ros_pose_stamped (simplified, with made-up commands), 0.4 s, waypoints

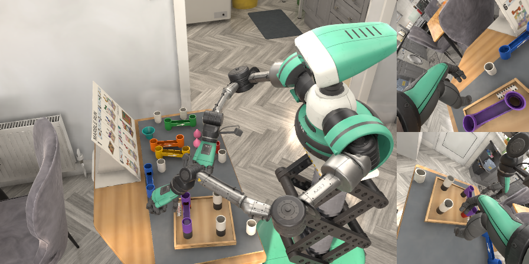R 459 -43 857, 3 2 -100, 49 87 3, 46, tips 15 16 124, 24 77 125, 6 77 125, -10 40 65, -21 39 59. L 640 73 849, 0 0 -100, -99 17 0, 46, tips 15 -16 124, 23 -78 126, 6 -77 125, -10 -40 66, -21 -39 59. Base. Camera 647 967 1942, -12 -76 -64, -98 19 -4
right_pose: {position: {x: 0.4585, y: -0.0434, z: 0.8568}, orientation: {x: 0.253, y: 0.967, z: 0.011, w: 0.011}}
right_gripper: {position: 0.0457}
right_thumb: {thumb_x: 0.0151, thumb_y: 0.0163, thumb_z: 0.1244}
right_index: {index_x: 0.0238, index_y: 0.0771, index_z: 0.1253}
right_middle: {middle_x: 0.0060, middle_y: 0.0769, middle_z: 0.1253}
right_ring: {ring_x: -0.0102, ring_y: 0.0401, ring_z: 0.0655}
right_little: {little_x: -0.0213, little_y: 0.0393, little_z: 0.0592}
left_pose: {position: {x: 0.6404, y: 0.0733, z: 0.8487}, orientation: {x: -0.643, y: 0.766, z: 0.002, w: 0.000}}
left_gripper: {position: 0.0462}
left_thumb: {thumb_x: 0.0148, thumb_y: -0.0161, thumb_z: 0.1242}
left_index: {index_x: 0.0235, index_y: -0.0776, index_z: 0.1257}
left_middle: {middle_x: 0.0059, middle_y: -0.0771, middle_z: 0.1255}
left_ring: {ring_x: -0.0097, ring_y: -0.0402, ring_z: 0.0659}
left_little: {little_x: -0.0214, little_y: -0.0390, little_z: 0.0593}
base: {forward: 0.0000, left: 0.0000, turn_left: 0.000}

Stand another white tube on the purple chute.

right_pose: {position: {x: 0.4636, y: -0.1737, z: 0.8567}, orientation: {x: 0.319, y: 0.948, z: 0.008, w: 0.005}}
right_gripper: {position: 0.0459}
right_thumb: {thumb_x: 0.0152, thumb_y: 0.0159, thumb_z: 0.1244}
right_index: {index_x: 0.0237, index_y: 0.0768, index_z: 0.1252}
right_middle: {middle_x: 0.0060, middle_y: 0.0770, middle_z: 0.1252}
right_ring: {ring_x: -0.0102, ring_y: 0.0402, ring_z: 0.0658}
right_little: {little_x: -0.0214, little_y: 0.0391, little_z: 0.0589}
left_pose: {position: {x: 0.6721, y: -0.0181, z: 0.8313}, orientation: {x: -0.644, y: 0.765, z: -0.001, w: 0.003}}
left_gripper: {position: 0.0461}
left_thumb: {thumb_x: 0.0149, thumb_y: -0.0160, thumb_z: 0.1242}
left_index: {index_x: 0.0235, index_y: -0.0776, index_z: 0.1256}
left_middle: {middle_x: 0.0058, middle_y: -0.0771, middle_z: 0.1255}
left_ring: {ring_x: -0.0098, ring_y: -0.0403, ring_z: 0.0655}
left_little: {little_x: -0.0213, little_y: -0.0389, little_z: 0.0596}
